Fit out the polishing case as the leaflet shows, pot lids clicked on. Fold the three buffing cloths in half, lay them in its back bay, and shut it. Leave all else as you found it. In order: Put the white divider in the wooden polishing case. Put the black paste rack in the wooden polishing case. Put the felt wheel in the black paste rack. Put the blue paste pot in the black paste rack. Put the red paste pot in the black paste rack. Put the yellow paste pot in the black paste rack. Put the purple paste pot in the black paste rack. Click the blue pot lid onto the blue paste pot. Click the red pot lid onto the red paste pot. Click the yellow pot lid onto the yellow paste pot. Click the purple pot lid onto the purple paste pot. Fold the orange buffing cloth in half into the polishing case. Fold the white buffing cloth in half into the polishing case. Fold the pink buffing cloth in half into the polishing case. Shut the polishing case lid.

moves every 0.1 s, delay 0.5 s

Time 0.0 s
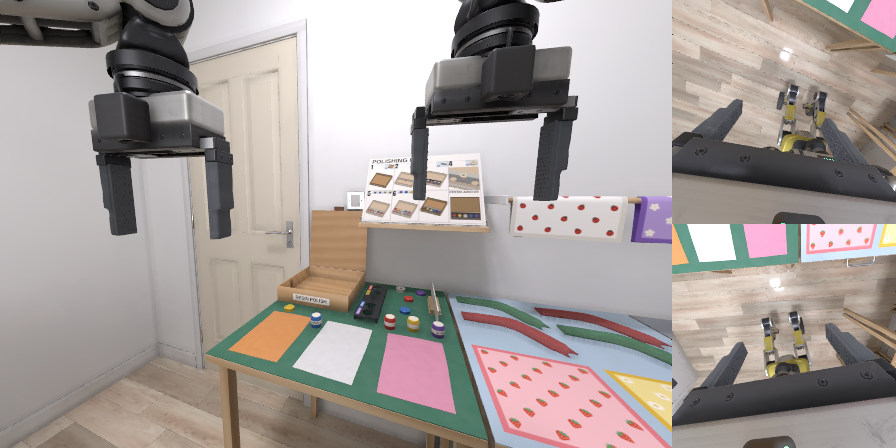C507 R540507310500600500598500481110e569487253 L458516309500600500598500482110e412490261 E511507

hold
B503500503
B510500510
B519500520
B529501531
B538502540
R499501502 L499501501 B546502548
B552502555
R499500501 B557503562
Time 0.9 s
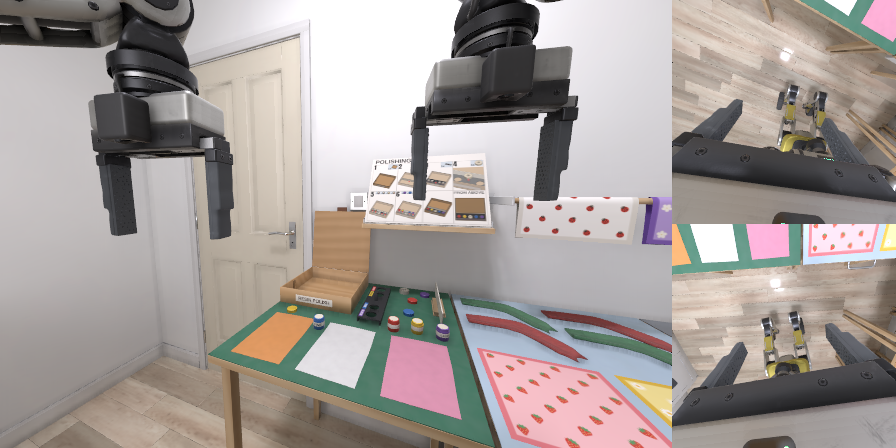C507 R540507310500600500598500481110e569487252 L458516309500600500598500482110e412490261 E511507

L499500500 B562504566
B565504569
B567504571
B567505571
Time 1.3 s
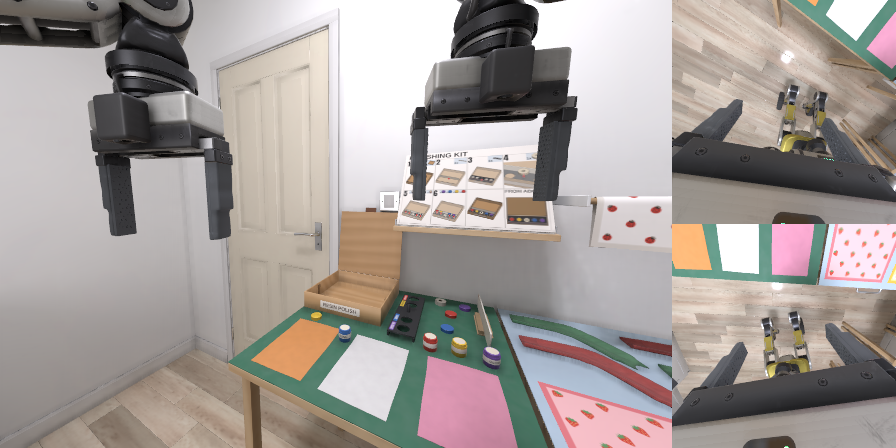C507 R540507310500600500598500481110e569487249 L458516309500600500598500482110e412490260 E511507

B565505570
B562504567
B559503563
B554503557
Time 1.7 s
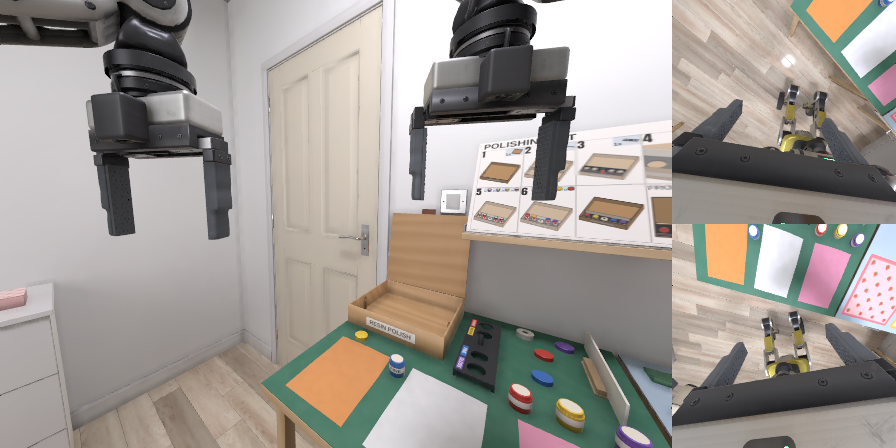C507 R540507310500600500598500481110e569487248 L458516309500600500598500482110e412490260 E511507

B547503550
B539502542
L500499499 B531501534
B523500524
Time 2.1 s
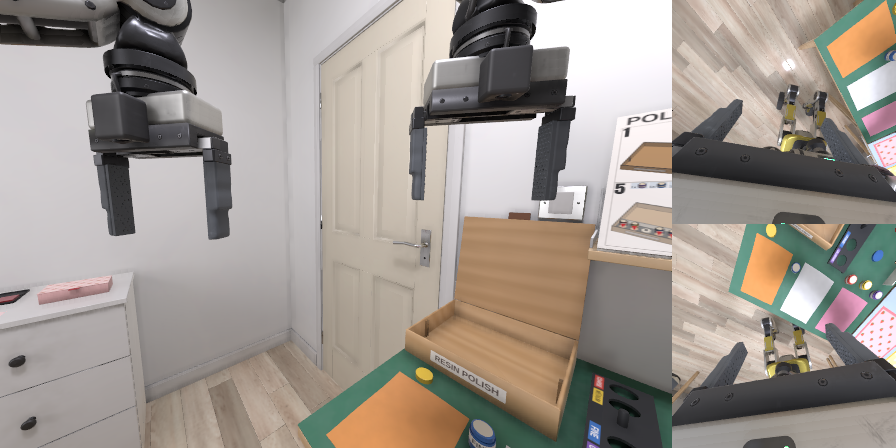C507 R540507310500600500598500481110e569487249 L458516309500600500598500482110e412490260 E511507

R501500499 B513500514
L501500499
hold
hold
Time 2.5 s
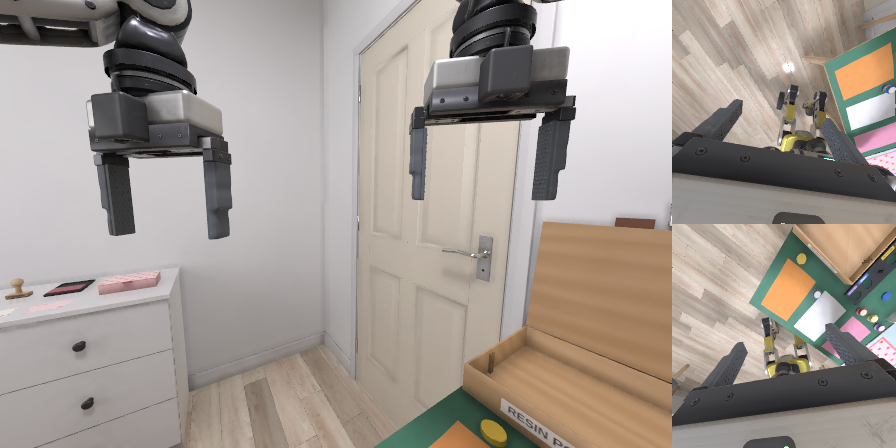C507 R540507310500600500598500481110e569487251 L458516309500600500598500482110e412490260 E511507

hold
R500500500
hold
hold
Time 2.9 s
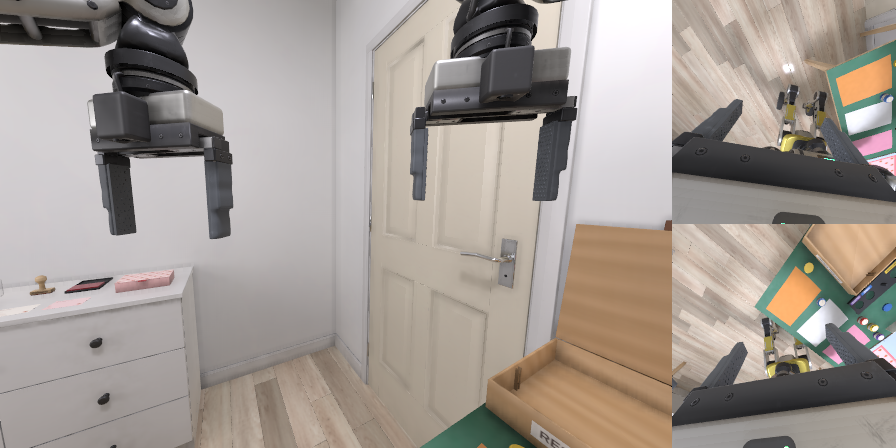C507 R540507310500600500598500481110e569487254 L458516309500600500598500482110e412490261 E511507

hold
E489505
E464516
E430531
E399545
E377555
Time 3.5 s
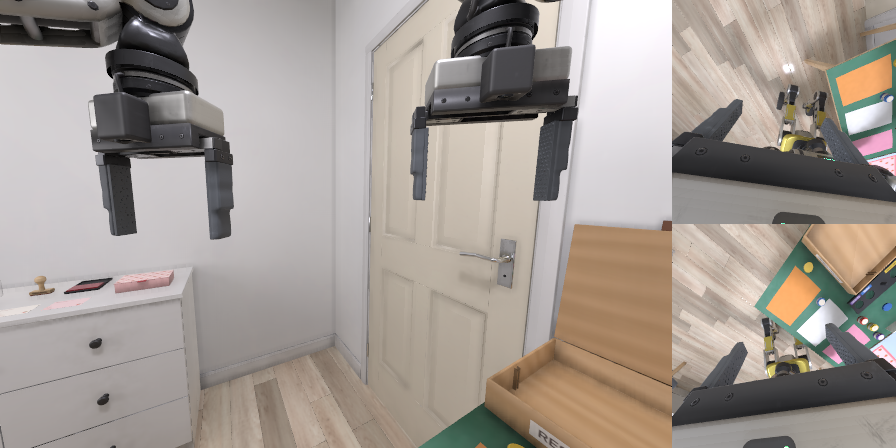C507 R540507310500600500598500481110e569487253 L458516309500600500598500482110e412490261 E511507

E369558
E375555
E397545
E431530
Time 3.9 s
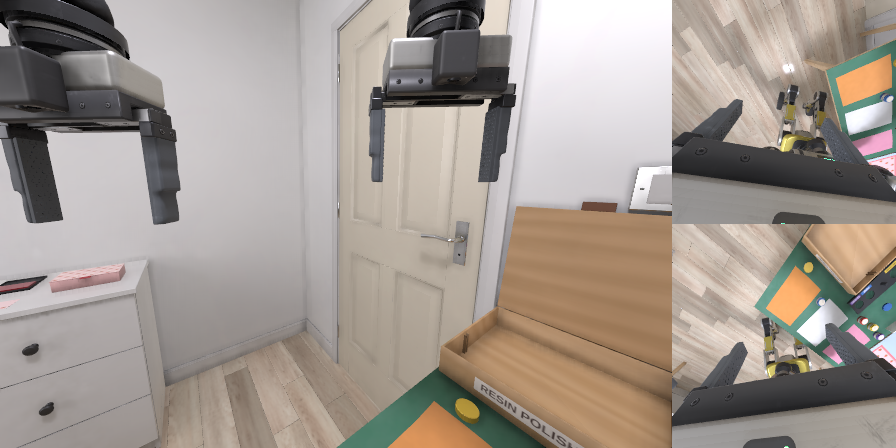C512 R524505315500600500600500500110e563485265 L444514299500600500600500500110e408488243 E500511

hold
hold
hold
hold
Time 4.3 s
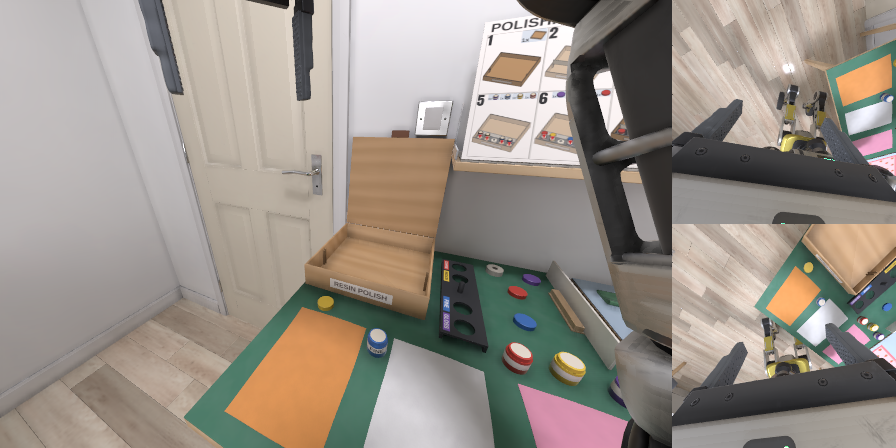C526 R474499312500600500585500552110e534479290 L415508256500600500585500553110e413482190 E468526

hold
hold
hold
B497500500
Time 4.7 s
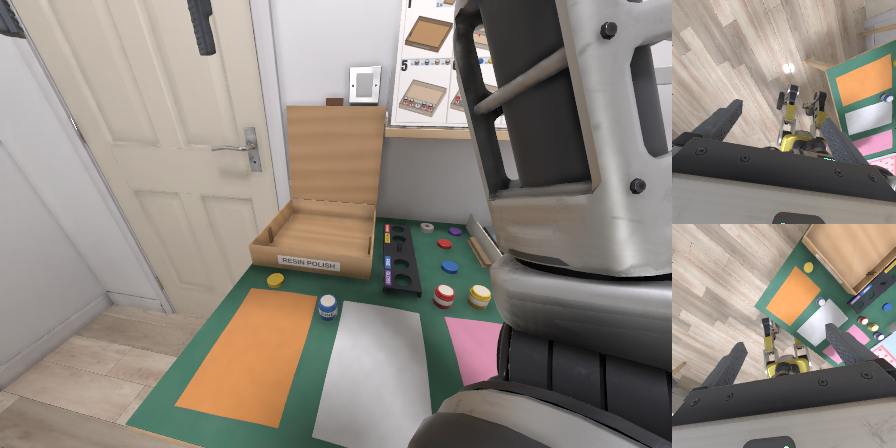C530 R460497306500600500575500566110e522477294 L411506240500600500574500567110e420480175 E458530

B491500500
B488500500
B492500500
hold
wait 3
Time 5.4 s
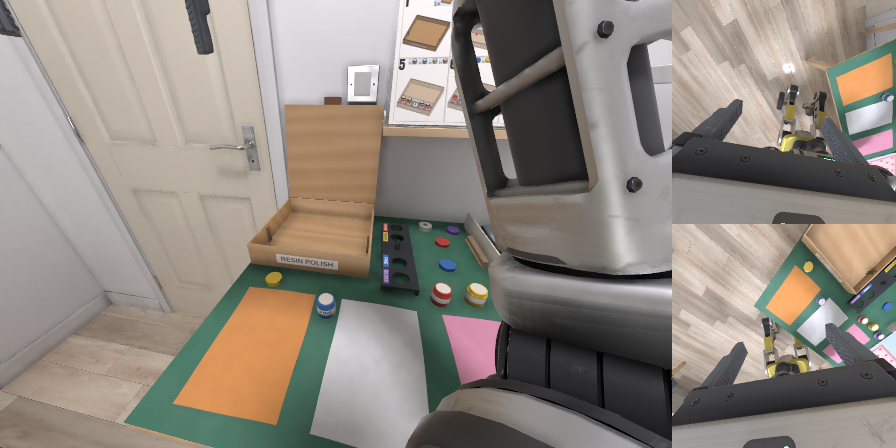C531 R459497306500600500575500567110e522477294 L410506240501600500574500567110e421480174 E458530

hold
hold
hold
R498500499499501501500
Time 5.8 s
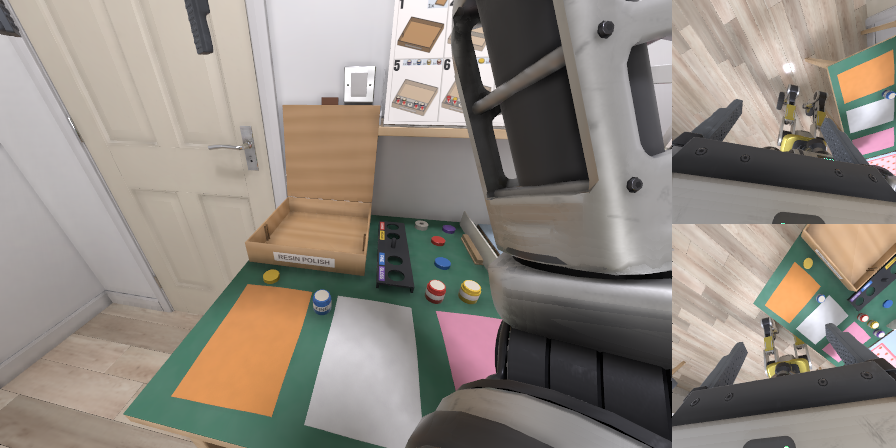C531 R459497306500600500575500567110e522477294 L410506240500600500574500567110e420480174 E458530

R495501498498502502500
R492503496497503504500
R489504494496504506500
R486503492494505507500
R483503489491507508500
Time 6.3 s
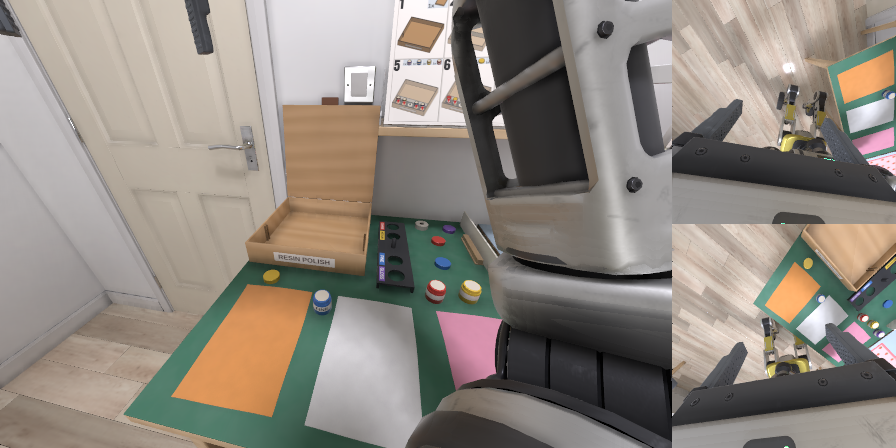C531 R459497306500600500575500566110e522477294 L410506240500600500574500567110e420480174 E458530

R480503487489509509500
R478501485487511510500
R475499482484513511500e504502506
R474495479481515511500e505502506
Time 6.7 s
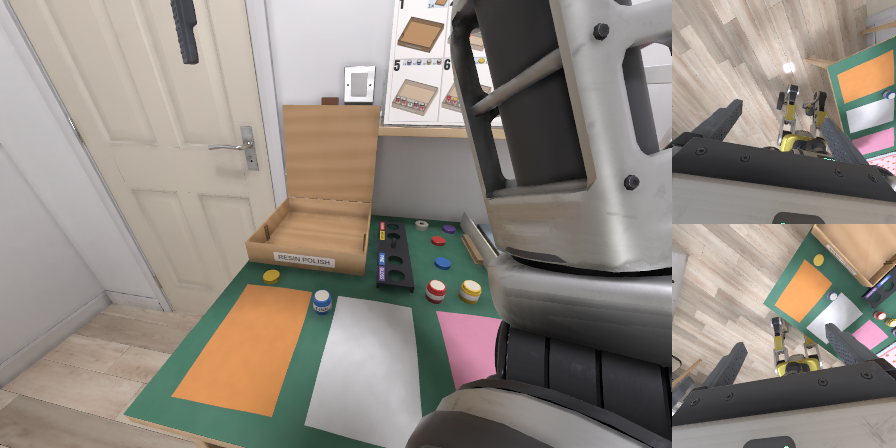C531 R455498303492600495578509562110e522477295 L410506240500600500574500567110e420480174 E458530

R474491477477516510500e505504509
R473487477474517510500e505505511
R473483478470519508500e505505511
R474478478466521506500
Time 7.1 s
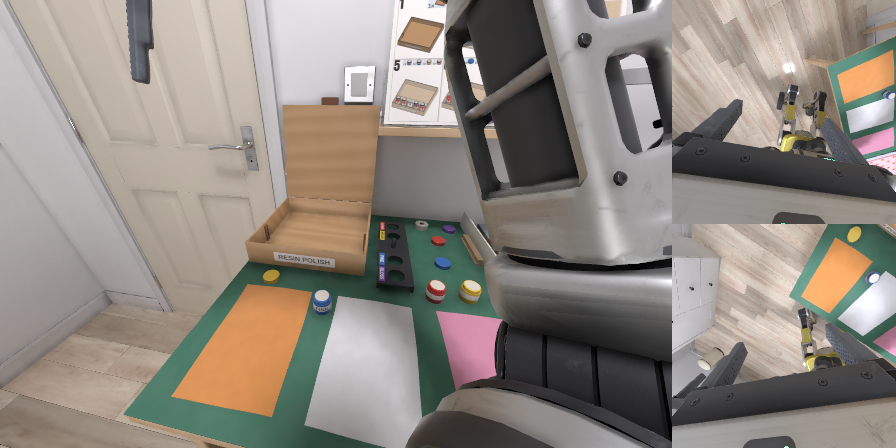C531 R446499297476595479583531546110e523479298 L410506240500600500574500567110e420480174 E458530

R475472481462522504500
R477467486458522502500
R479464493454521499500
R481461500451520496500
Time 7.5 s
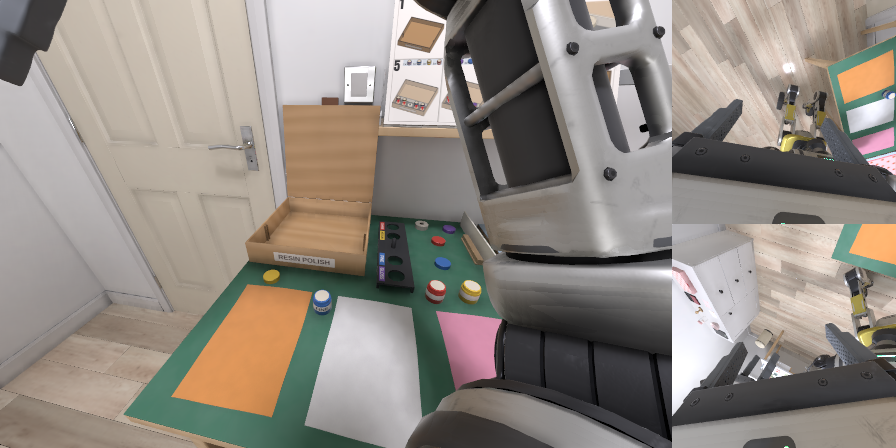C531 R434495287454577456584554508110e524480302 L410506240500600500574500567110e420480174 E458530

R482462509448520494500
R484464518444519492500
R487469528441517489500
R489475536440516488500
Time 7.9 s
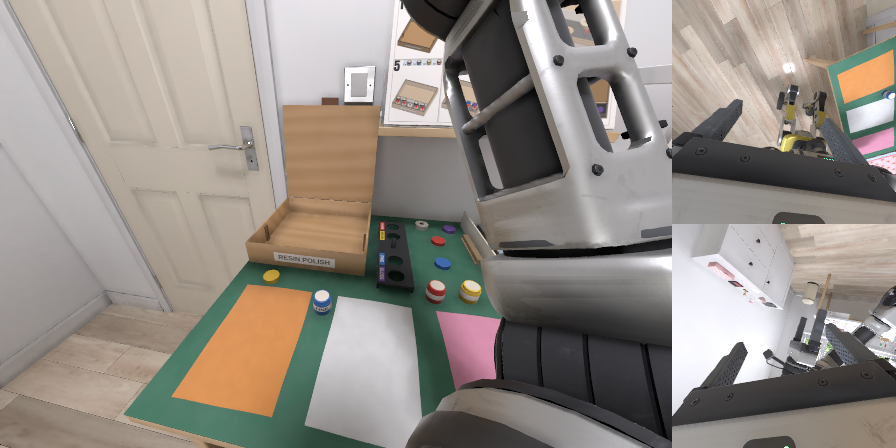C531 R423482280433542438574543449110e527483307 L410506240500600500574500567110e420480174 E458530

R490485542438515487500
R493496547437514487500
R496507551436513487500
R498520551436513487500
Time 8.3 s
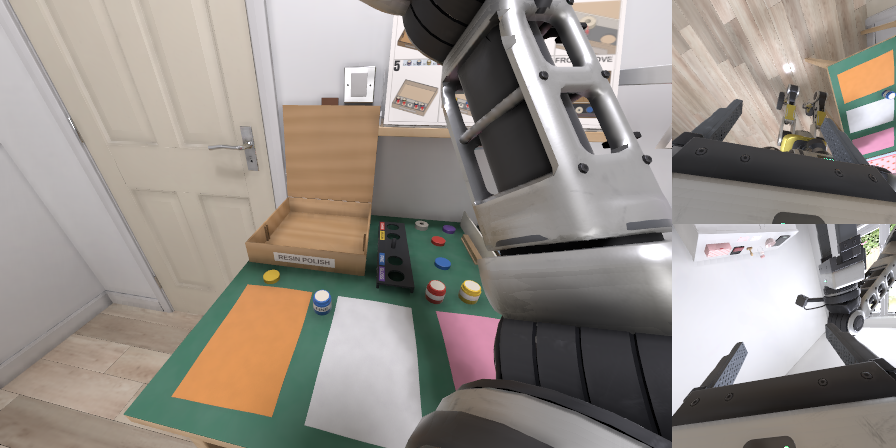C530 R416465285417499444554477419110e530486312 L410506240500600500574500567110e420480174 E458530

R502532548437513487500e508514512
R506543544438514487500e509510509
R511551538439516487500e509510509
R517558532442518487500e510511509
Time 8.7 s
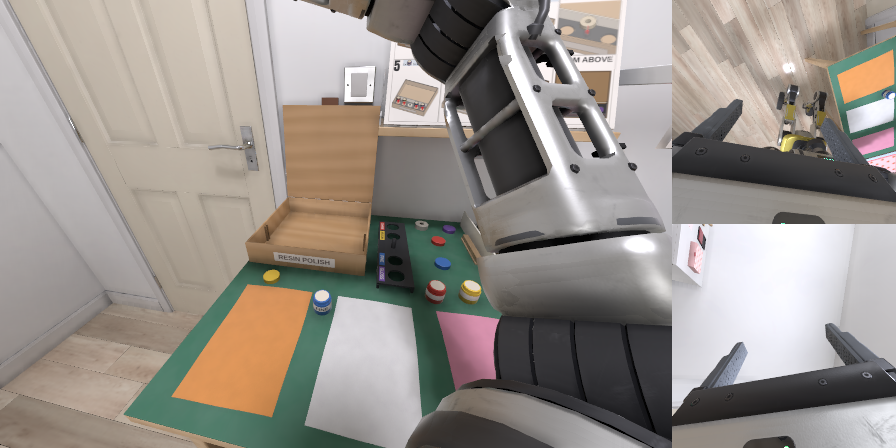C531 R412461304405478478528409470110e534490317 L410506240500600500574500567110e420480174 E458530

R524563527446520486500e511511508
R531564523450522486500e513512508
R539563521456524487500e515513508
R545560520462526487500e517514508
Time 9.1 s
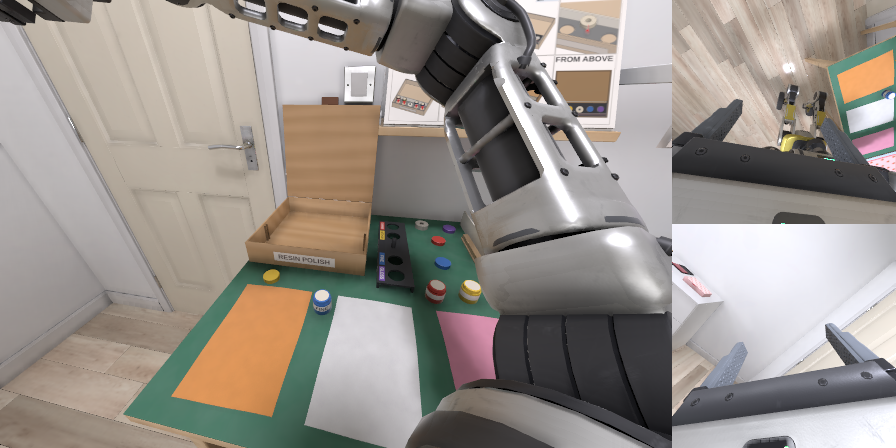C531 R414476325401494514513419557110e537496323 L411506240500600500574500567110e420480174 E458530

R550557517466527487500e518514507
R553552514470527487500e518515506
R555548510474527487500e518515505
R554543506478527487500e517513504
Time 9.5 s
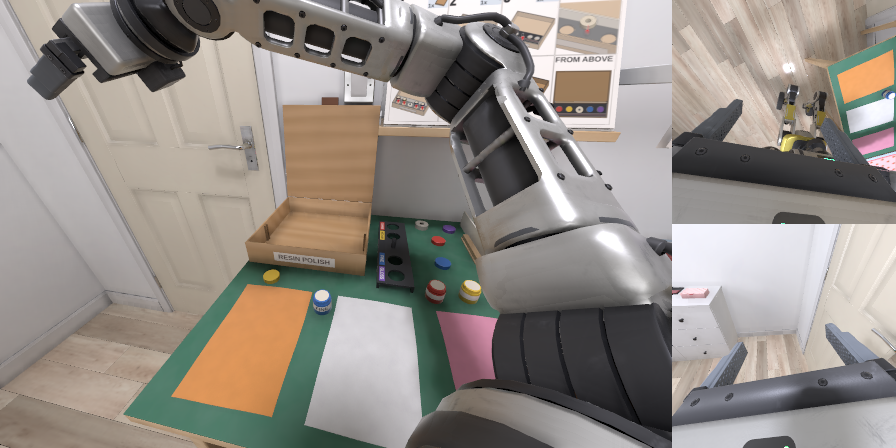C530 R426504336412534533528481594110e543501327 L410506240500600500574500567110e420480174 E458530

R553537502481525488500e516513503
R551532499483523488500e516513502
R548527497486522488500e513511501
R544523496489520489500e512509500
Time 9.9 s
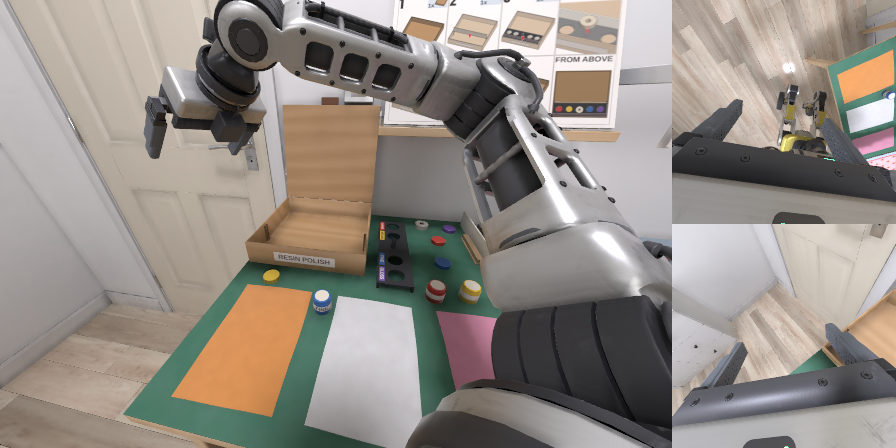C531 R448529343438568539564517575110e551508330 L410506240500600500574500567110e420480174 E458530

R540518495491518490500e511509500
R536514495493516490500
R531512495494513491500
R526509495495511493500
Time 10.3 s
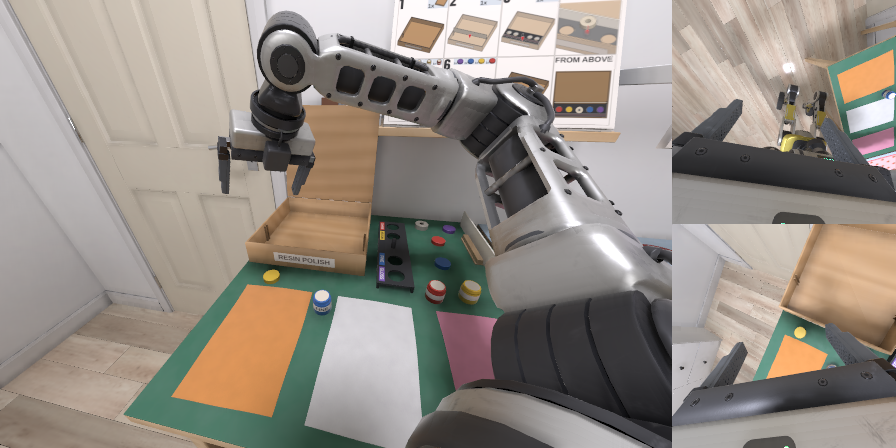C531 R472545343466587534590519540110e559515331 L410506240500600500574500567110e420480174 E458530

R521506496497509494500
R515505497498507495500
R510503498498505497500
R506501499
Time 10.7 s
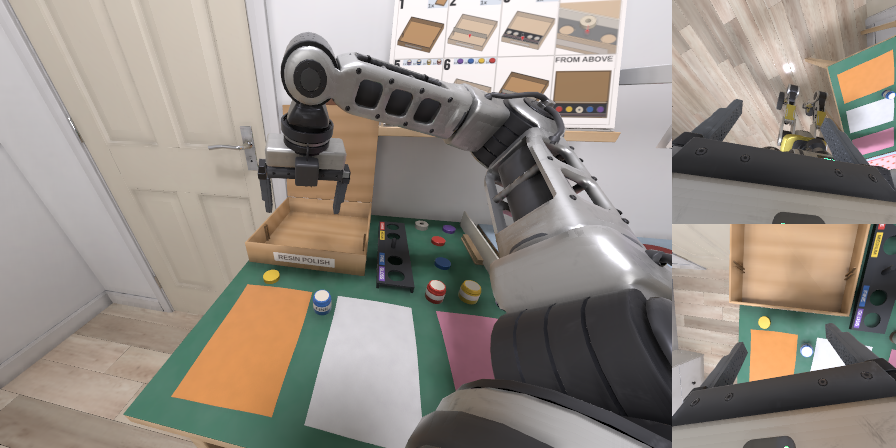C531 R489552340488595529599508512110e564519331 L410506240500600500574500567110e420480174 E458530

hold
hold
R499500500
hold
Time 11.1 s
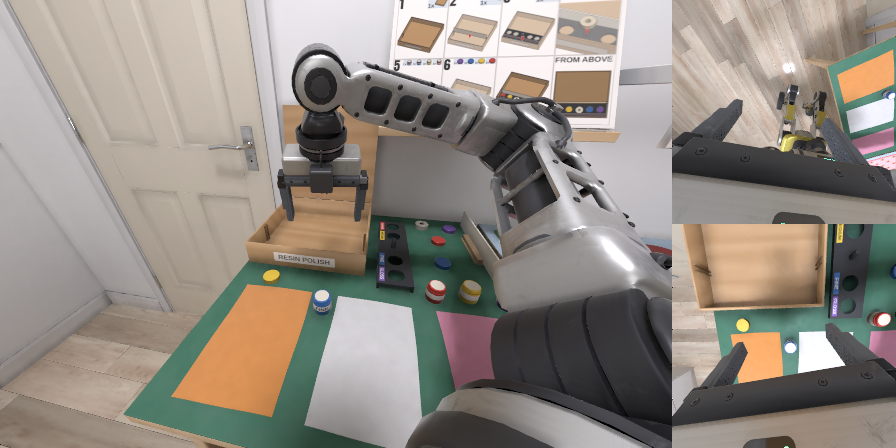C530 R498555339500597525600501499110e567520331 L410506240500600500574500567110e420480174 E458530

R503501500500500500493
R513502501501501500500
R524504503502502500486
R536506504503503499500
R543507504503504499487
R545507504503504500500
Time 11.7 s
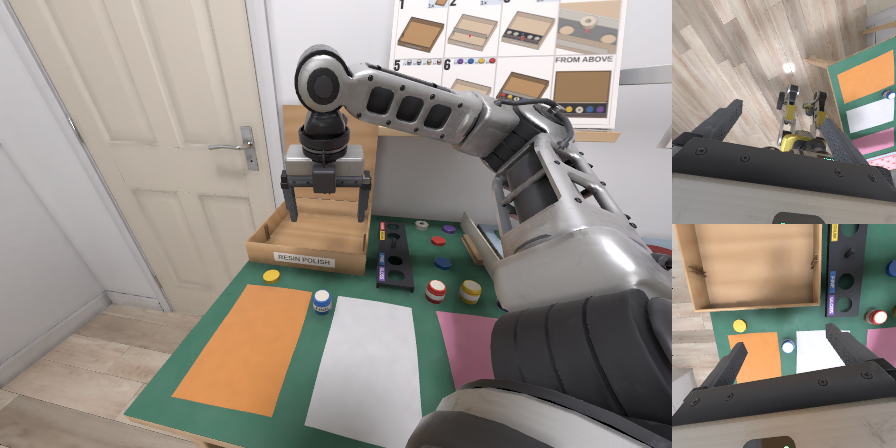C531 R499555339500597524600500498110e568520330 L410506240500600500574500567110e420480174 E458530

R546507505503504500486
R546507505503504499500
R545507504503503499487
R545507504503503499500
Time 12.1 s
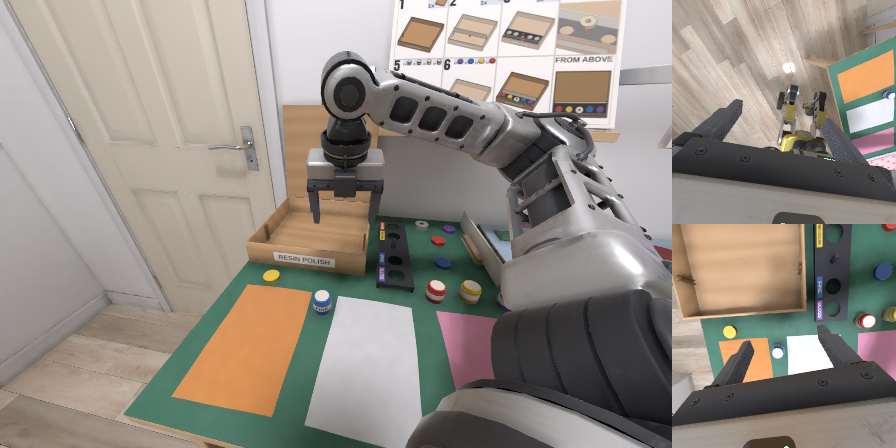C531 R509557340501596527600500496089e577525328 L410506240500600500574500567110e420480174 E458530

R545507505503504499486e528520466
R545508504502504499500e528513460
R543507504502504499494e525508459
R533504503503503499500e518502466
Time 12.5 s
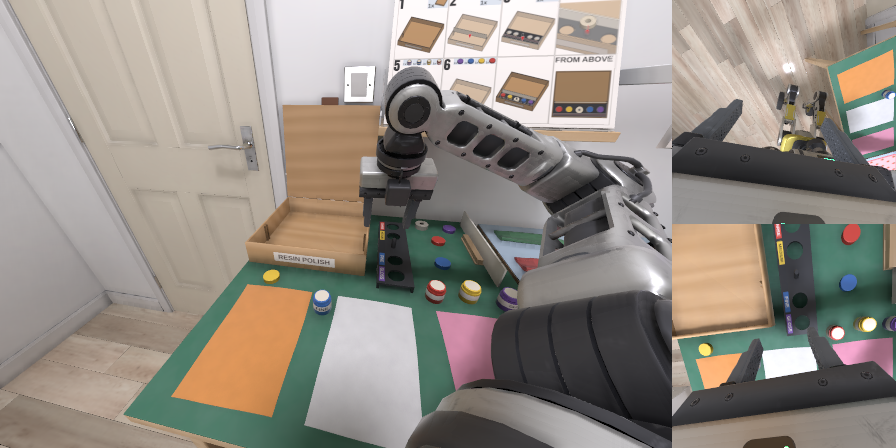C531 R529560342503595531599500490062e593538318 L410506240501600500574500567110e420480174 E458530

R521503502502502499500e511498477
R509501501e505497489
Re501499498
hold
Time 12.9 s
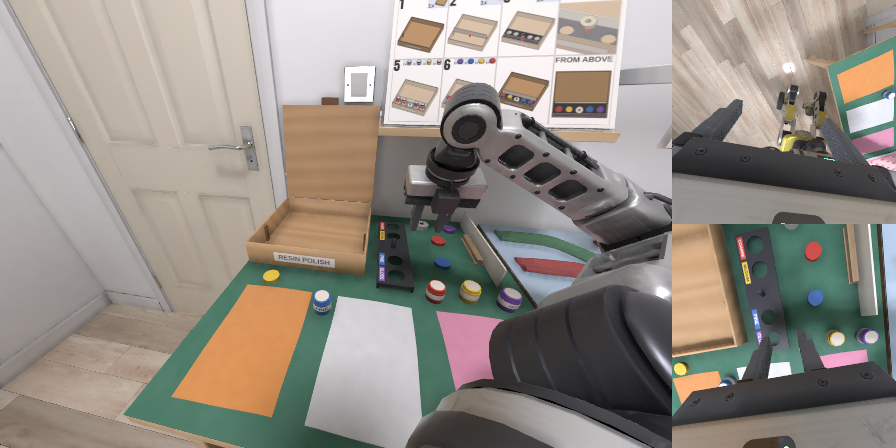C531 R549564343506594535599500484036e605548303 L410506240501600500574500567110e420480174 E458530

R500501500
R503501501
R511503506e505497489
R521505511501500500500e508493479
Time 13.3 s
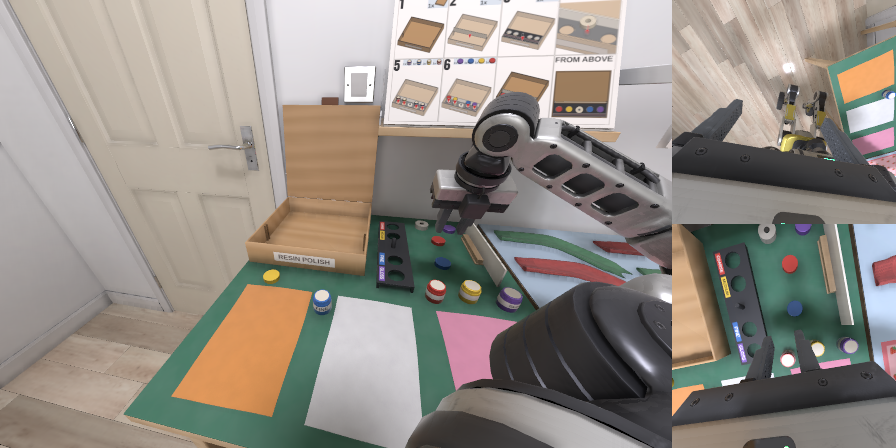C531 R560565344507593537598500481030e611548292 L411506240500600500574500567110e420480174 E458530

R530506516e509493475
R537507519502500500500e506496477
R539508520
R539508520502500500500
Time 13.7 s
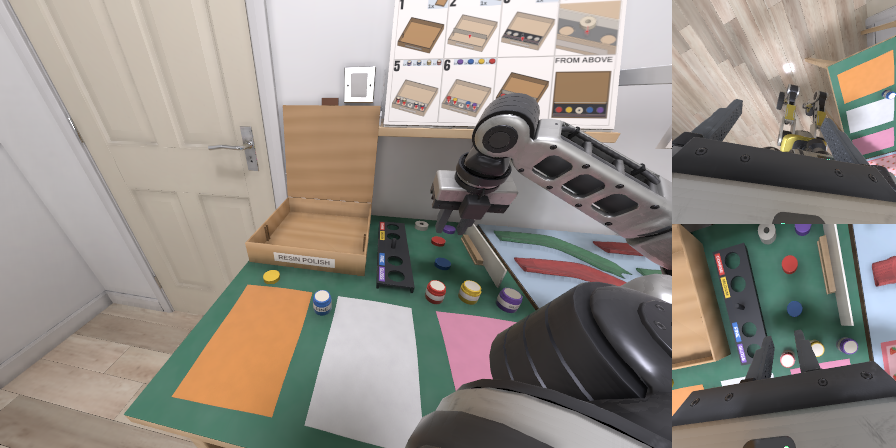C531 R560565345508593537598500481030e611548291 L410507240500600500574500567110e420480174 E458530

R539509520
R538510520502500499500
R532514519
R523519518e500504500
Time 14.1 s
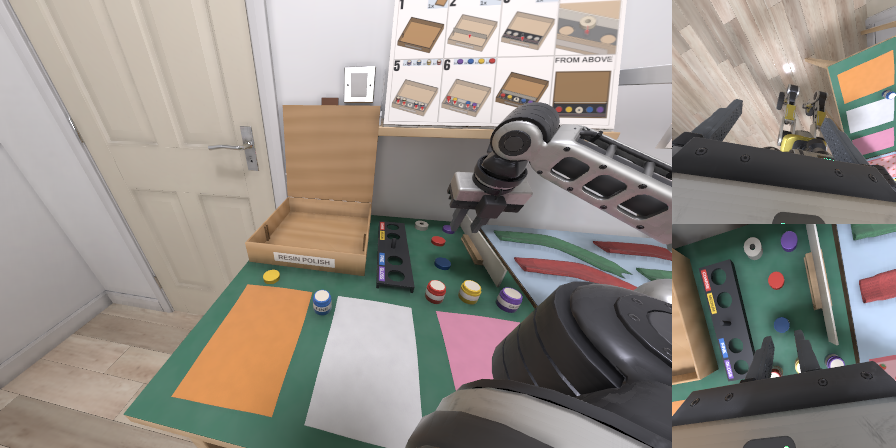C530 R573568351508592538598500481030e614545282 L410506240500600500574500567110e420480174 E458530

R513522515e499506504
R506524513
R503525512
R501523511
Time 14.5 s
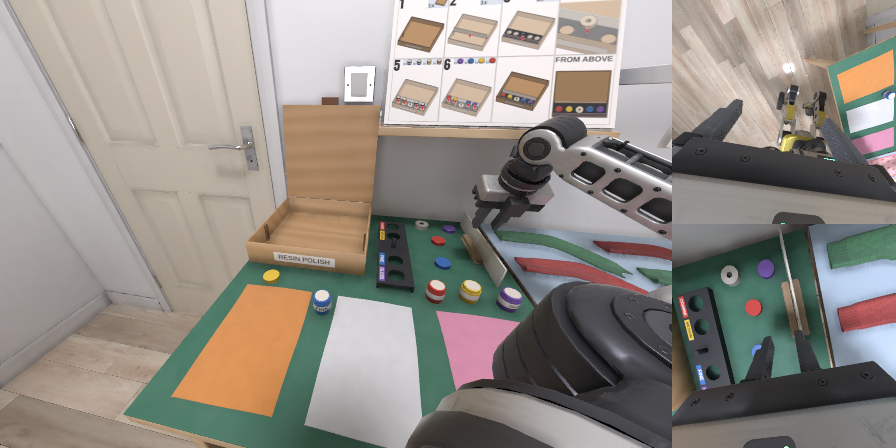C531 R590572360508591540598500481030e615545276 L410506240500600500574500567110e420480174 E458530

R501517508
R501511505
R501505502
hold
